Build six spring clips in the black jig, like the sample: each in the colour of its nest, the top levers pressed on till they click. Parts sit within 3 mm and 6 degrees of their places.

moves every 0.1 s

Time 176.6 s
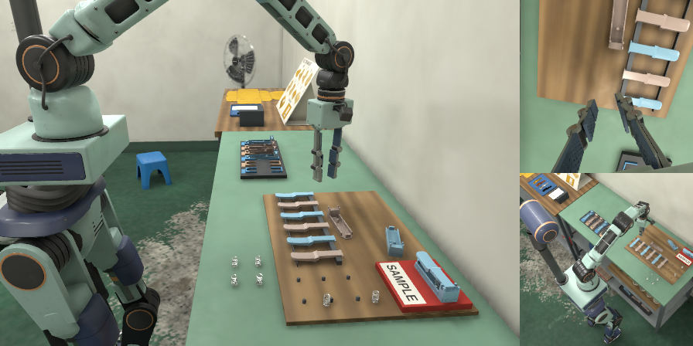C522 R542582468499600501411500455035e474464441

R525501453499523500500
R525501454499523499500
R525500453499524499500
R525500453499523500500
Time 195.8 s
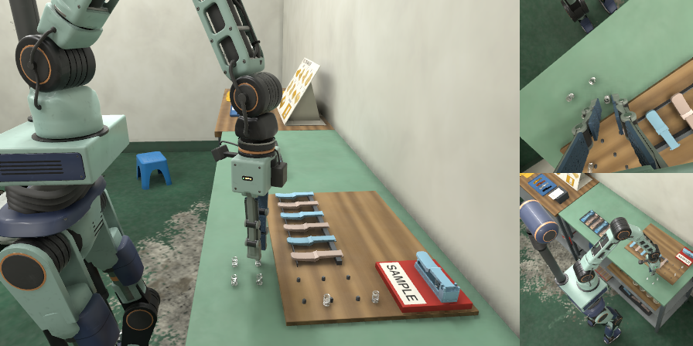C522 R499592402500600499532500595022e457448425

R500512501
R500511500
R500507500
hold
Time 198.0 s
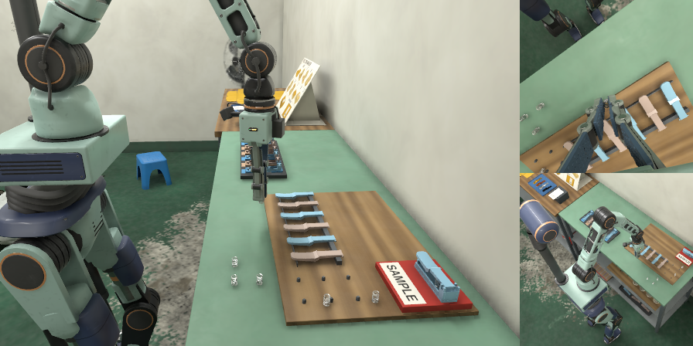C522 R500581444500600499526500597010e450439449

R502500554501496500500
R502500555500496500500
R502500556500495500500
R502500556501496500500
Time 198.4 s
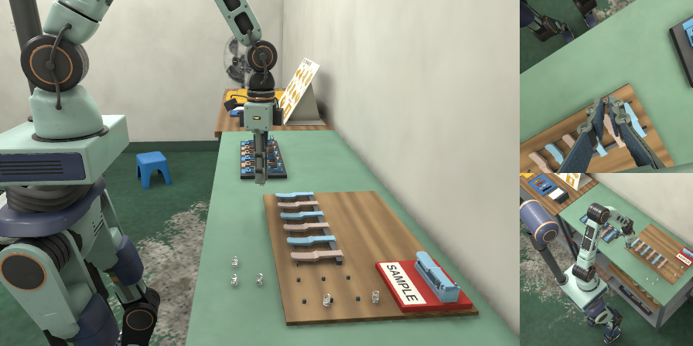C522 R501581467500600499520501598010e450441461

R502500555501496500500
R502501555501496500500
R502501554500496500500
R502500554500496500500
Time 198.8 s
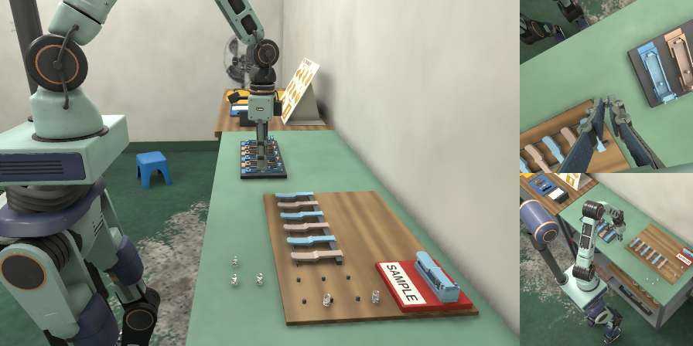C522 R501582491500600499514501599010e449444472

R502500555501496500500
R502500556501496500500
R502500555501495499500
R502500554501495499500
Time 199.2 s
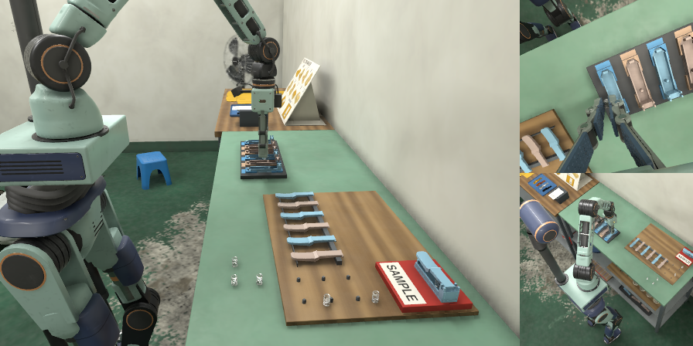C522 R502581513499600499508501600010e449449483

R502500554501496500500
R502501556500496500500
R502501555500496500500
R502500555501496499500
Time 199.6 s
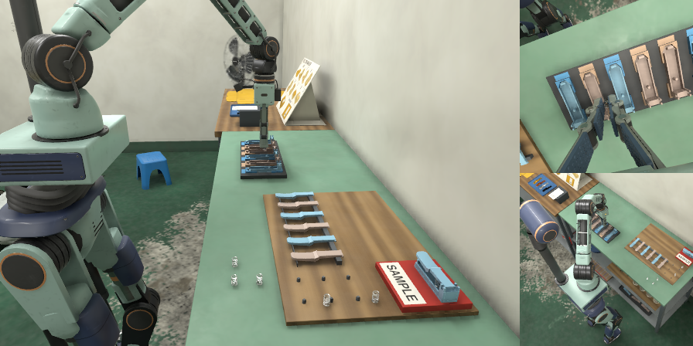C522 R502582540499600499501501600010e450459495

R502500555501497499500
R502501555501498500500
R502502553501498500500
R502505545
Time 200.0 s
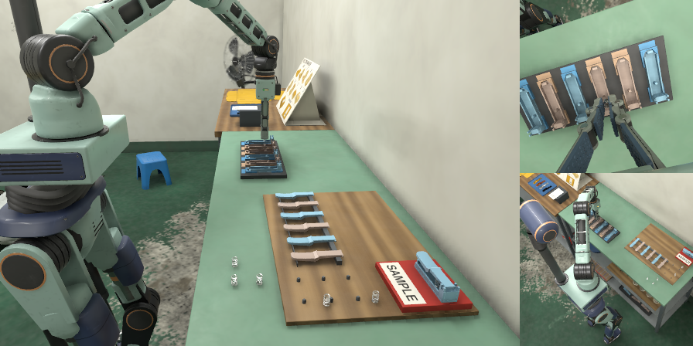C522 R503582563499600499497501600010e451472506

R502509535501499499500
R501513520
R501514507
R501509500
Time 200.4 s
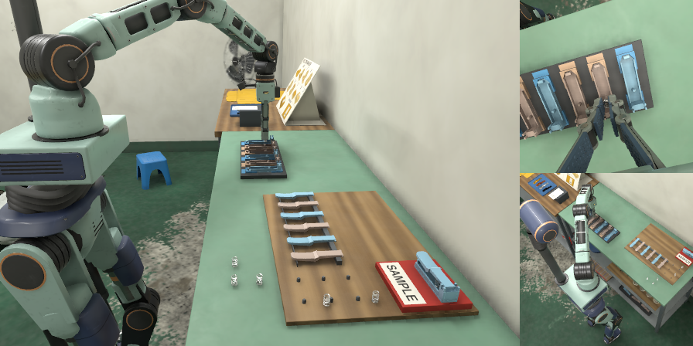C522 R503587573500600500496500600010e451483511

hold
hold
R500499500
hold
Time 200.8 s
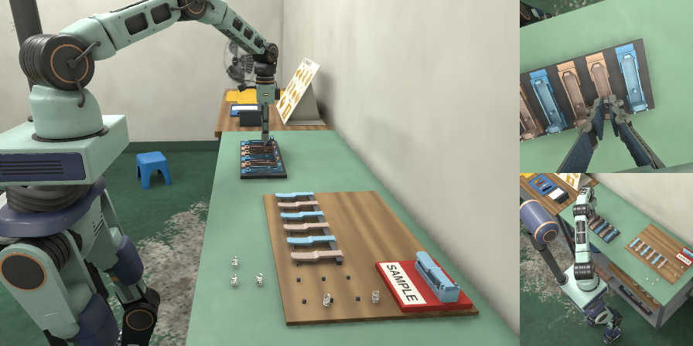C522 R503587573500600500496500600010e452483511

R499502500
R498504500
R499506500
R500507500
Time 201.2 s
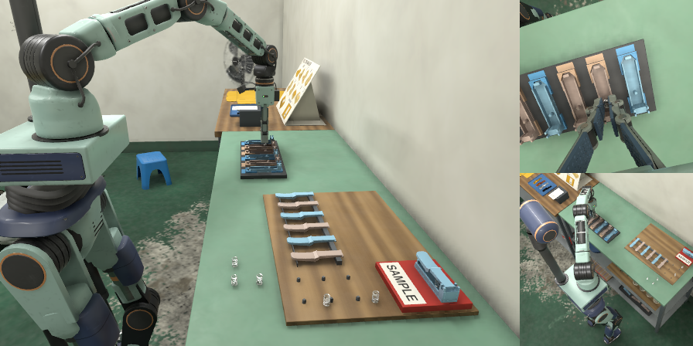C522 R503589573500600500496500600010e452483512

R500507500500500501500
R500506500
hold
R500501500
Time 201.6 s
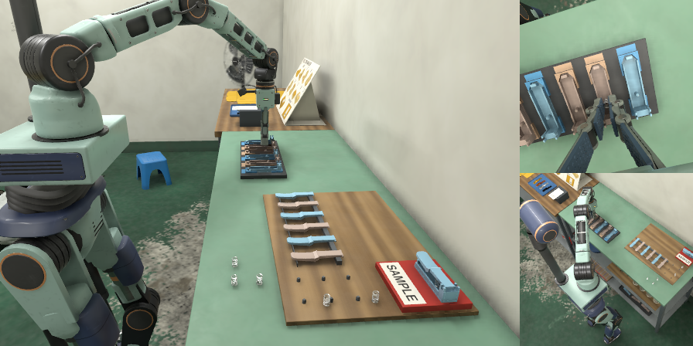C522 R503591573499600500496500600010e452485512

hold
hold
R500500500500500500511
hold
hold
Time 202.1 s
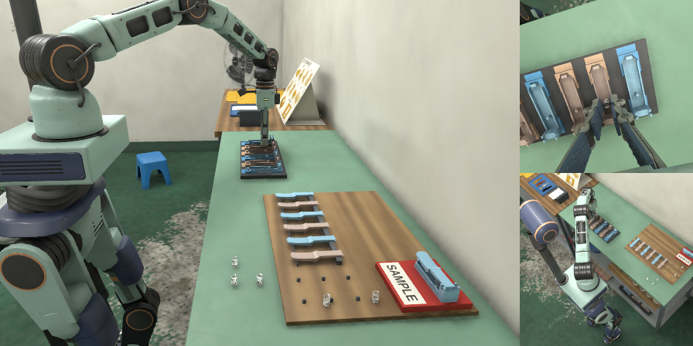C522 R503591573499600500496500600021e452485512

hold
R500495500
R500485500
R499480489
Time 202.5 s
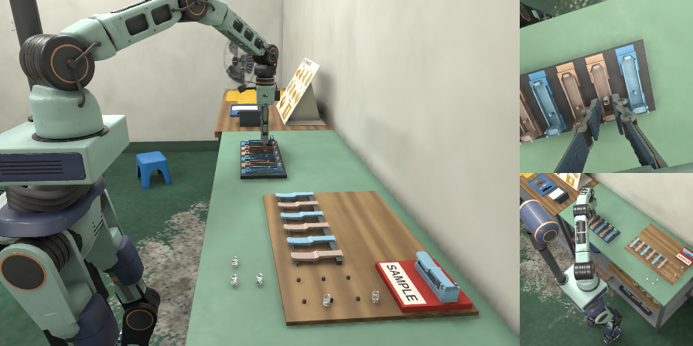C522 R503587573499600500496500600021e452483511

R497483470
R496489455500501500500
R495494447
R494498446499502500500
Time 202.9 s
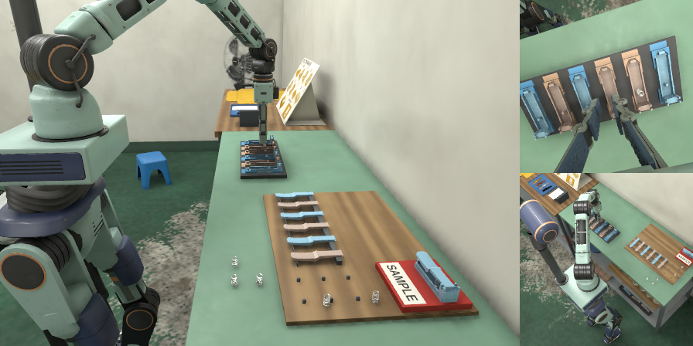C522 R501583556500600501497499600021e450466502

R495500447499503500500
R495500446499503501500
R494500445499504501500
R494500446499504500500
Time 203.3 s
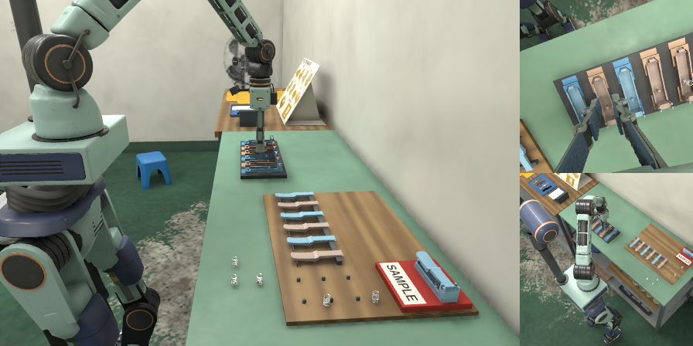C522 R499583529500600500503500600021e449455491

R494500446499504500500
R495499447500504501500
R495500447500504501500
R495500446499504500500
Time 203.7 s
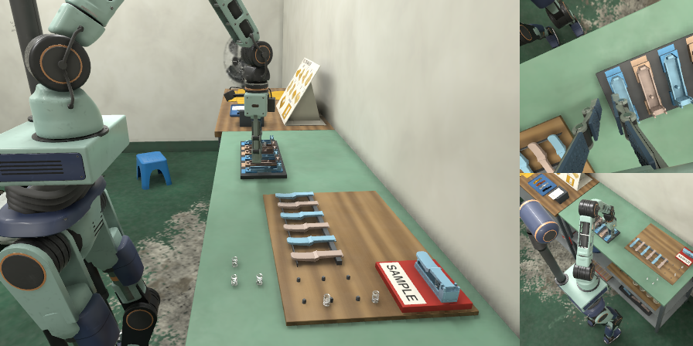C522 R497583506500600501509499600021e449447479

R495500446499504500500
R495499446499504501500
R495500445499504501500
R494500446499504500500
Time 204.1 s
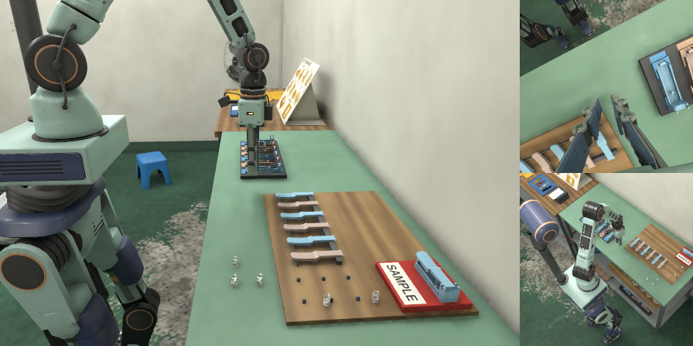C522 R495583482500600500515500599021e448442468

R494500447500504500500
R495500446500504500500
R495500445499504500500
R494500446499504501500
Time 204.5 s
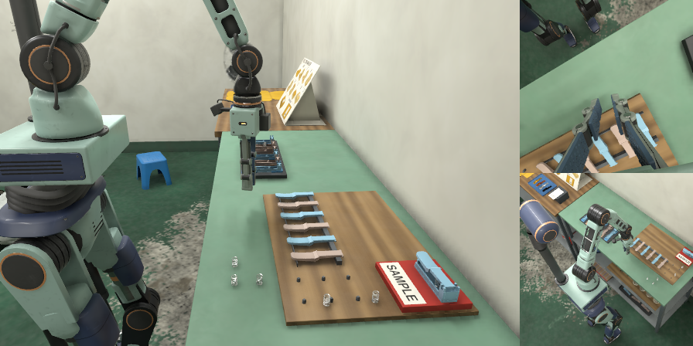C522 R493583458500600500521500598021e448439456

R495499448499504500500
R495500447499504500500
R495500447500504500500
R495500446500504500500
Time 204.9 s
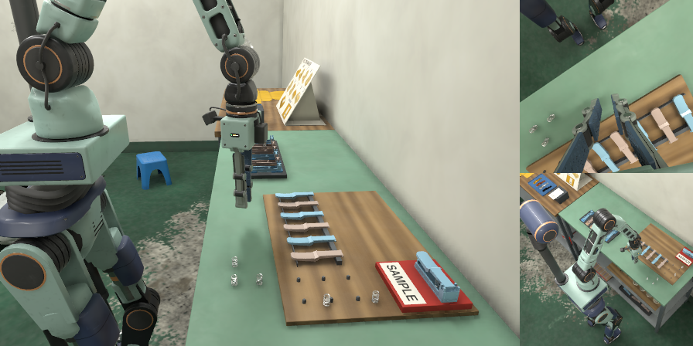C522 R491583435500600501527499596021e447438444

R495500446499504500500
R494501446499503500500
R494502447499503500500
R495506452
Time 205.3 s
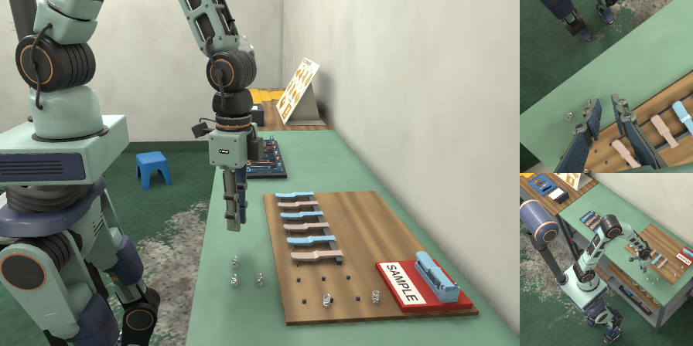C522 R488584411501600500531500595021e447439431

R497513461500501501500
R498517474
R499516488499501500500
R500511498
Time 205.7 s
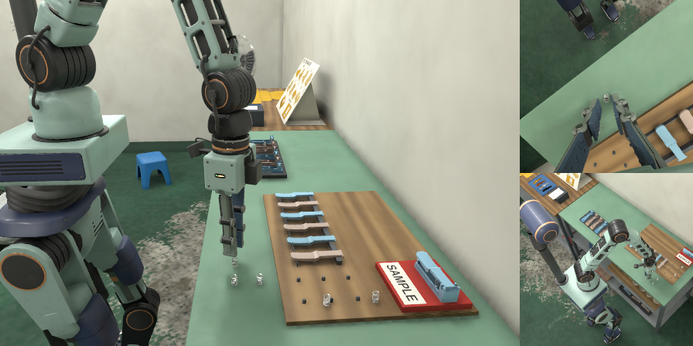C522 R488590402500600501532499595021e451443423

hold
hold
hold
R500504500
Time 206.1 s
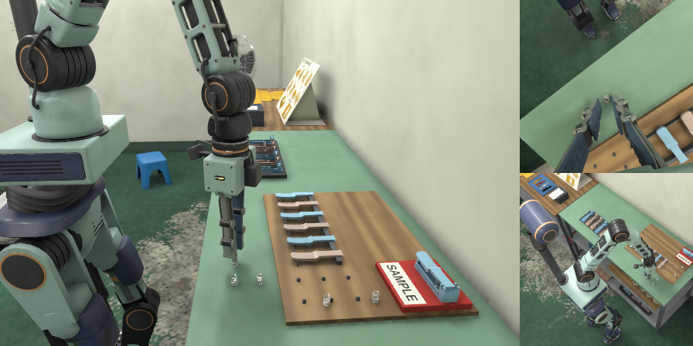C522 R488591402500600500533500595021e452444423

R500509499500499499500
R500512499
R500511500500500500500
R501506500
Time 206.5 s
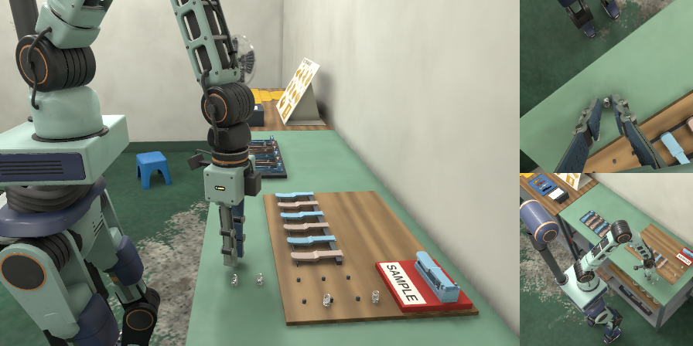C522 R488596402500600500532500595021e454447421

R500503500
hold
hold
R500500500500500500487
hold
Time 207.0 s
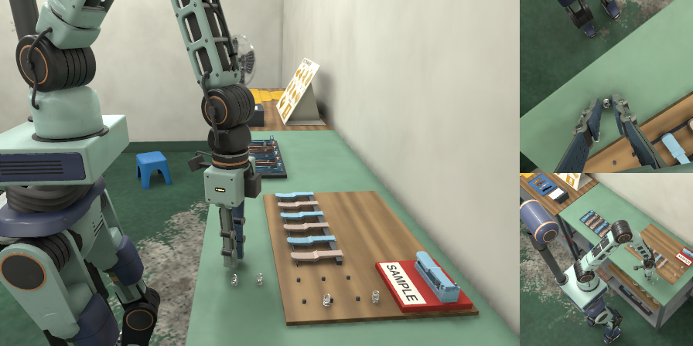C522 R488596402500600500532500595021e455447421

hold
hold
hold
hold
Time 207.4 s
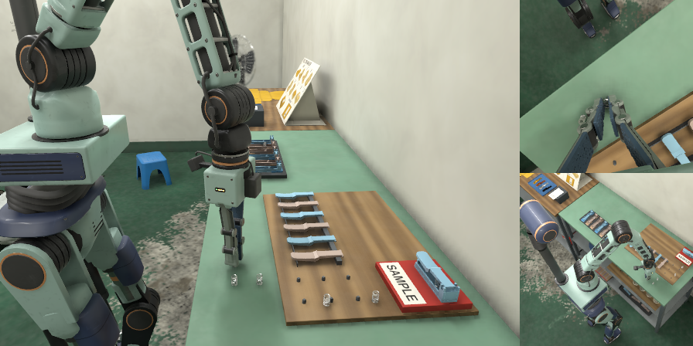C522 R488596402500600500532500595010e455447421

R500490500
R500479503
R501471515
R503469529500499500500
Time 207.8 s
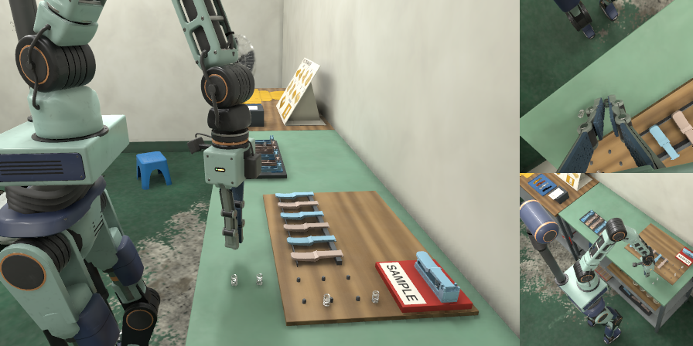C522 R488587406501600500532500595010e450442425

R505477542
R506487550500498500500
R506496554500497501500
R506499554500496501500
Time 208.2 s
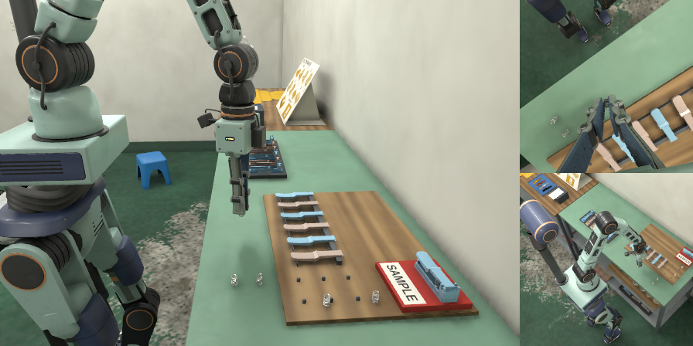C522 R490582425501600499529500596010e446437438

R506500554501496500500
R506500554501496500500
R506500554501496500500
R506500554500495500500
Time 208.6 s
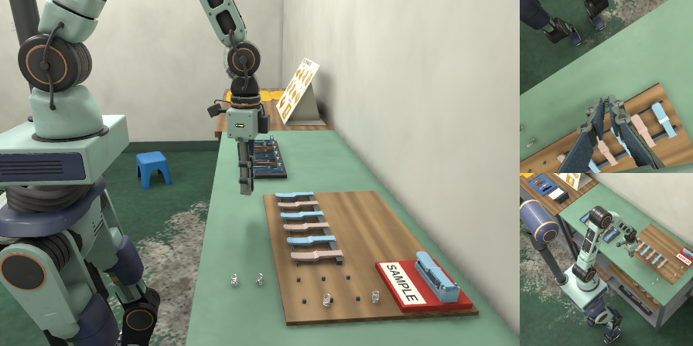C522 R492582449500600500523500597010e446437450

R506500554500495500500
R506500554501496500500
R506500554501496500500
R506500554501496500500
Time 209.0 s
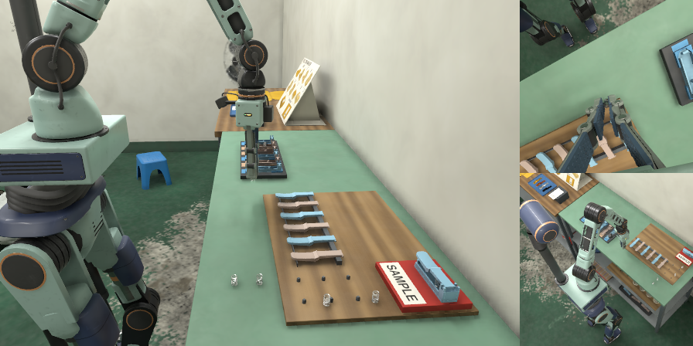C522 R495581476500600499516501599010e447439462

R506500555501496500500
R506501554501495499500
R506500554500495499500
R506500554500496500500
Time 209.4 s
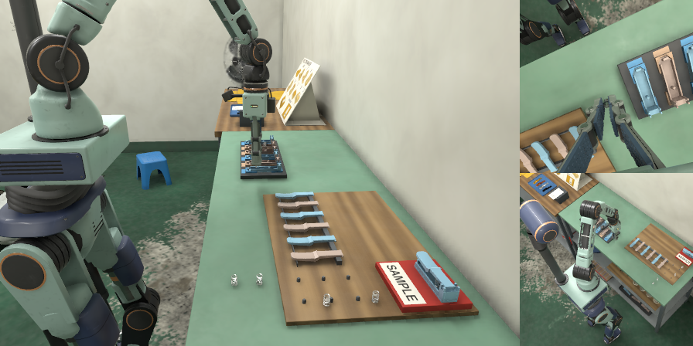C522 R497581499500600499509501600010e447443474

R506500553501496500500
R506501554501496500500
R506500554501496500500
R506500554500495499500
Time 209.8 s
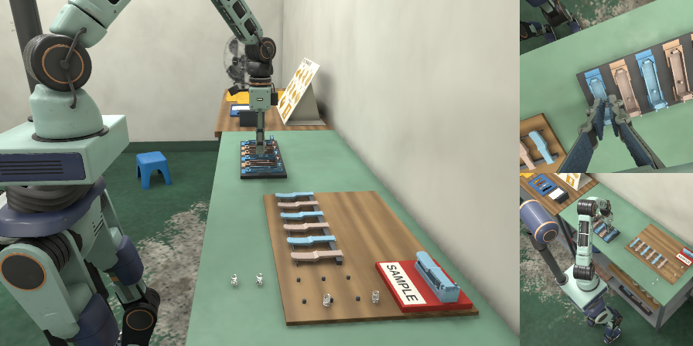C522 R500582520500600500504500600010e449450485

R506500554500495499500
R506501554501496500500
R506501554501497500500
R506501552
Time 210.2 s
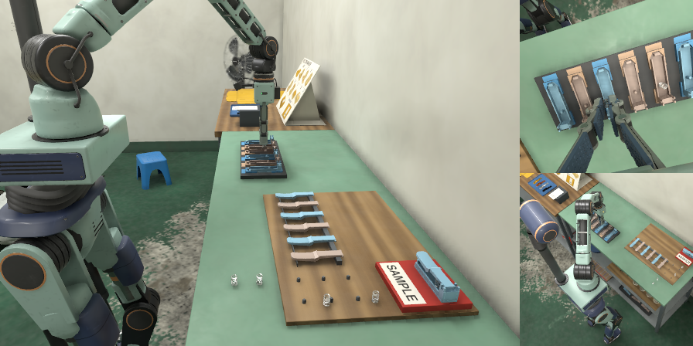C522 R502582547500600499497501600010e450460496

R505505545501499499500
R504510535501499499500
R502513519
R501513506
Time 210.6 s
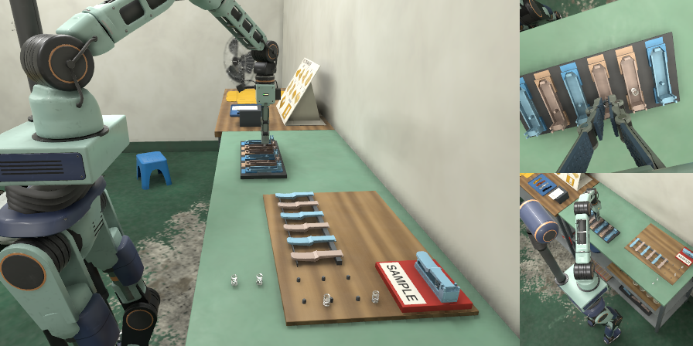C522 R503585559500600499496501600010e452471504

R500508500
R500503499
hold
hold
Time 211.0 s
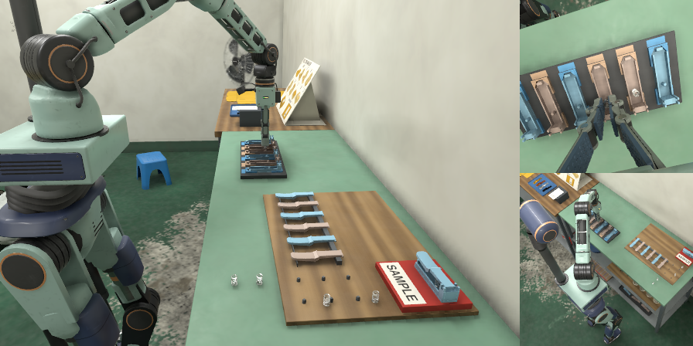C522 R503587559501600500496500600010e452471505

R500503500
R501505500500499501500
R501507500
R500507500
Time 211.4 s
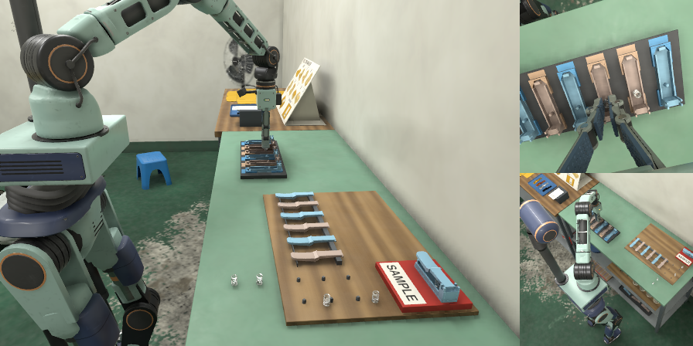C522 R504590559500600500495500600010e453473505

R499507500
R499506500
hold
R500501500
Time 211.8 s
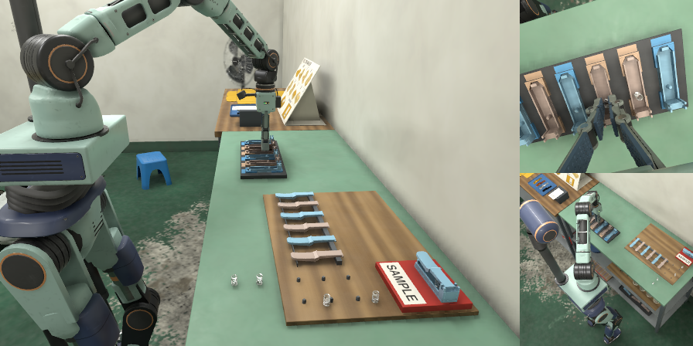C522 R504592559500600500495500600010e453474505

hold
hold
R501500500500500500511
hold
R500500500
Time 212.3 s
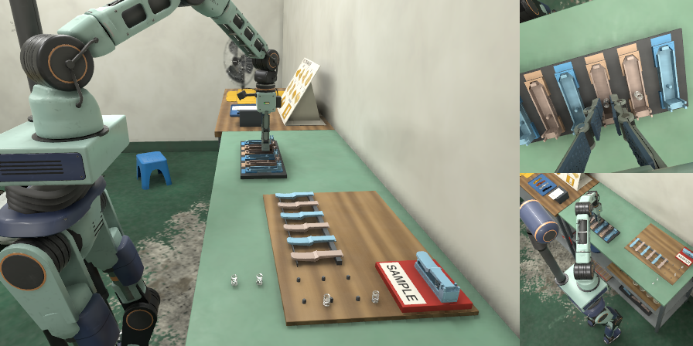C522 R504592559500600500495500600017e453474505

hold
R500494500
R500485500
R500480489
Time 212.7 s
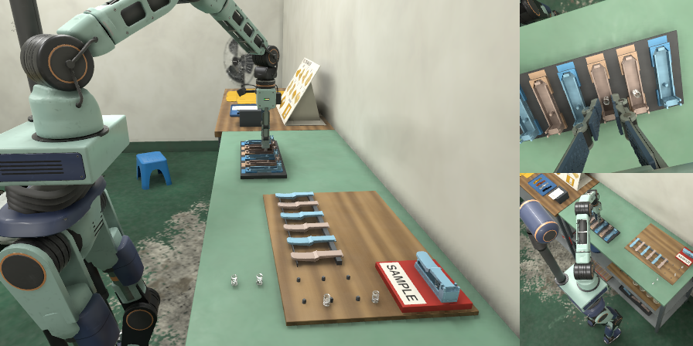C522 R504587559500600500495500600021e453472505

R499482471500501500500
R499488456
R498494449500502500500
R498499447
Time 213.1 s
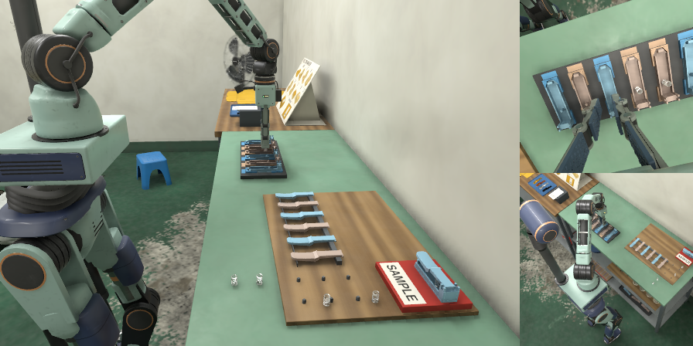C522 R503583539501600501498499600021e451460495

R498500446499503500500
R498500445499504500500
R498500446499504499500
R498500447499503499500
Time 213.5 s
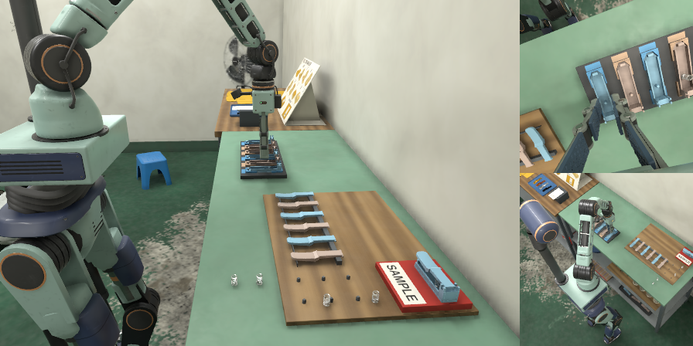C522 R502583515502600500503500600021e451451484

R498499447499504500500
R498499446499504500500
R498500446499504499500
R498500446499504499500
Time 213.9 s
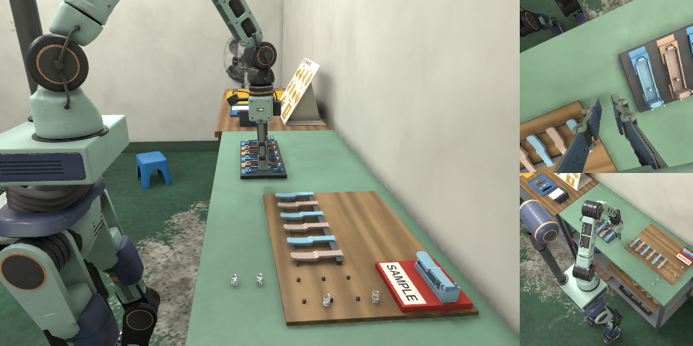C522 R502583492503600500509500600021e450445473

R498500447499504500500
R499500447500504500500
R499500446500504499500
R498500445499504499500
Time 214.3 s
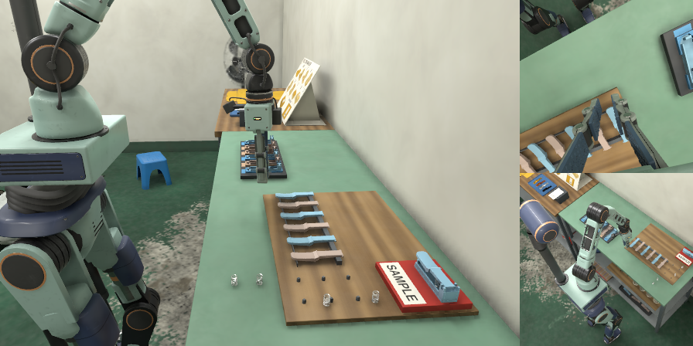C522 R501583468505600500515500599021e450441461

R497500446499504499500
R498500447499504499500
R498500446499504500500
R498500446499504500500
